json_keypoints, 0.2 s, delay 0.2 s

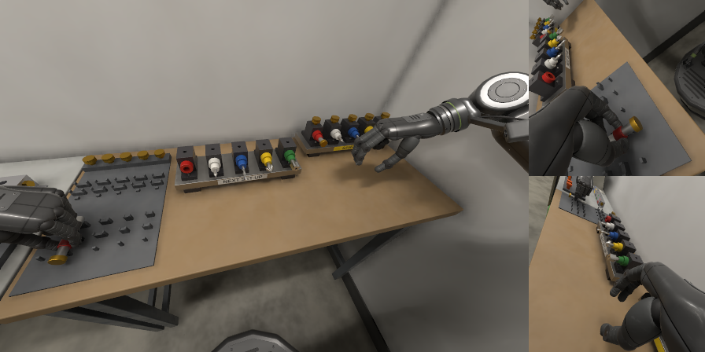R 457 -365 97, 0 27 -96, 44 86 25, 40, tips 15 19 125, 23 74 125, 6 75 125, -10 40 66, -21 39 60. L 429 274 24, 0 1 -100, -1 100 1, 4, tips 15 -33 124, 15 -61 125, 7 -44 67, -10 -40 58, -21 -40 53. Base. Head -15 31. Camera 216 -23 363, 66 -22 -72, -24 -97 7
{"right": {"points": [456.6, -398.0, 212.1, 443.6, -391.0, 89.3, 470.2, -339.2, 104.1], "thumb": [15.3, 19.2, 124.6], "index": [23.4, 73.8, 125.1], "middle": [6.4, 74.6, 125.3], "ring": [-9.9, 40.4, 66.2], "little": [-21.4, 39.1, 59.7]}, "left": {"points": [429.1, 273.3, 144.5, 428.9, 286.1, 24.6, 429.1, 262.1, 24.4], "thumb": [15.1, -33.4, 124.1], "index": [15.4, -61.1, 125.4], "middle": [6.7, -43.6, 67.2], "ring": [-9.6, -40.2, 58.4], "little": [-21.1, -39.8, 53.0]}, "base": [0.0, 0.0, 0.000], "head": [-0.256, 0.539]}

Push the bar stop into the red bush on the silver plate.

{"right": {"points": [456.4, -398.0, 212.3, 443.3, -391.0, 89.4, 470.0, -338.9, 104.4], "thumb": [15.4, 18.9, 124.6], "index": [23.6, 73.9, 124.9], "middle": [6.4, 74.9, 125.5], "ring": [-9.2, 40.3, 66.1], "little": [-21.3, 38.9, 59.4]}, "left": {"points": [434.7, 239.3, 181.9, 434.7, 250.1, 62.0, 434.8, 230.1, 61.8], "thumb": [17.0, -52.0, 117.3], "index": [18.4, -42.1, 118.4], "middle": [6.7, -44.2, 63.5], "ring": [-10.1, -41.6, 56.2], "little": [-21.1, -40.9, 51.8]}, "base": [0.0, 0.1, 0.000]}
